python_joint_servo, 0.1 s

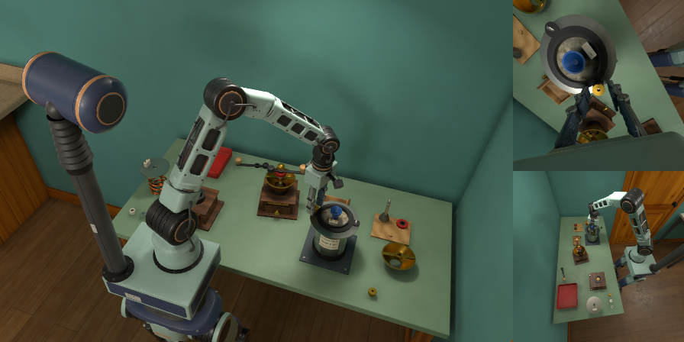R joints 22 31 -28 102 18 52 55, 381 -334 213, -1 1 -100, -92 38 1, 41. Torso joints 415. Base. Camera -604 -461 1274, 69 24 -68, 33 -94 1
arm.servo_j([0.381, 0.532, -0.494, 1.788, 0.313, 0.911, 0.952])
arm.gripper.move(0.041)
torso.move(0.415)
base.move(0.000, 0.000, 0.000)

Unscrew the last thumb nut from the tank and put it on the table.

arm.servo_j([0.380, 0.533, -0.495, 1.787, 0.312, 0.913, 0.953])
arm.gripper.move(0.016)
